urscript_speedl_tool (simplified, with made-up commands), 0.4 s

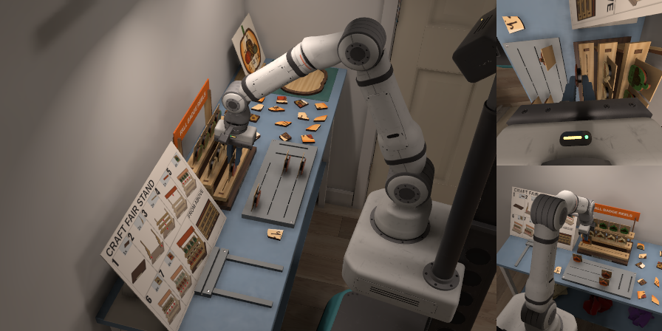R -49 1071 1275, -7 100 3, -96 -7 27, 12. Camera 2010, 0 65 76, 100 1 0

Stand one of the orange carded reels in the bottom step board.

speedl(in_tool([-0.006, 0.031, 0.065, 0.00, 0.00, 0.00]), a=5)
rq_move(255)
